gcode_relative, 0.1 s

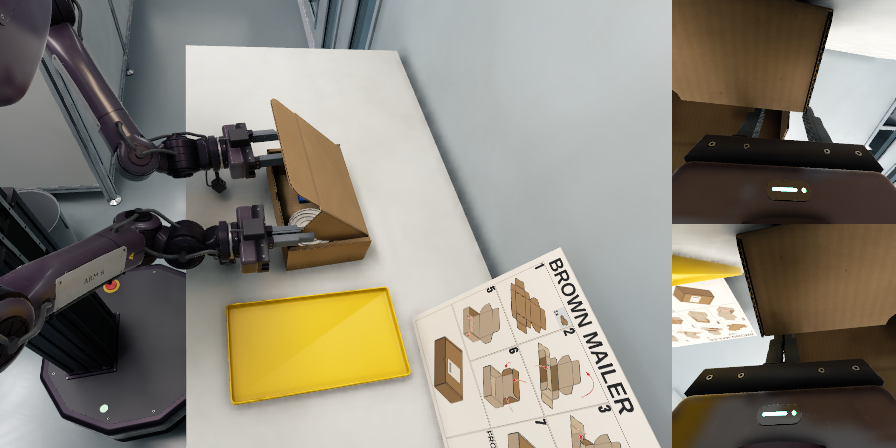R 442 -104 955, 100 -3 0, 3 100 5, 2. L 438 111 955, 100 7 0, -7 100 -6, 55. Base. Camera 309 -473 1589, 25 50 -83, 96 -22 16

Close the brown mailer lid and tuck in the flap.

T1 G91 G1 X0.0 Y0.0 Z0.0 A0.0 B0.0 C0.0 S0.9
T2 G91 G1 X-7.3 Y0.5 Z0.4 A0.3 B0.5 C0.0 S54.9
